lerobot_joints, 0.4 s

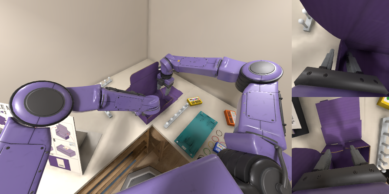R joints 114 49 55 90 81 87 75, 553 -284 76, 2 0 -100, -91 -41 -2, 60. L joints 116 -16 55 88 64 83 101, 485 -77 45, 53 24 -81, 40 -92 -1, 40. Torso joints 680. Base. Head -18 50. Camera 120 -22 592, 61 -20 -77, -31 -95 0
{"right_j1.pos": 114.3, "right_j2.pos": 48.5, "right_j3.pos": 54.8, "right_j4.pos": 90.4, "right_j5.pos": 80.7, "right_j6.pos": 86.9, "right_j7.pos": 75.3, "right_grip.pos": 64, "left_j1.pos": 116.3, "left_j2.pos": -15.8, "left_j3.pos": 54.7, "left_j4.pos": 87.9, "left_j5.pos": 64.2, "left_j6.pos": 82.9, "left_j7.pos": 100.8, "left_grip.pos": 43, "t1.pos": 680.2, "forward.pos": 0.0, "left.pos": 0.0, "turn_left.pos": 0.0, "pan.pos": -18.0, "tilt.pos": 50.1}

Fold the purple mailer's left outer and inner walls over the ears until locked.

{"right_j1.pos": 113.0, "right_j2.pos": 47.8, "right_j3.pos": 54.5, "right_j4.pos": 89.3, "right_j5.pos": 81.0, "right_j6.pos": 86.6, "right_j7.pos": 74.9, "right_grip.pos": 64, "left_j1.pos": 114.1, "left_j2.pos": -15.6, "left_j3.pos": 54.7, "left_j4.pos": 87.0, "left_j5.pos": 62.4, "left_j6.pos": 83.9, "left_j7.pos": 100.2, "left_grip.pos": 43, "t1.pos": 680.4, "forward.pos": 0.0, "left.pos": 0.0, "turn_left.pos": 0.0, "pan.pos": -18.1, "tilt.pos": 50.2}
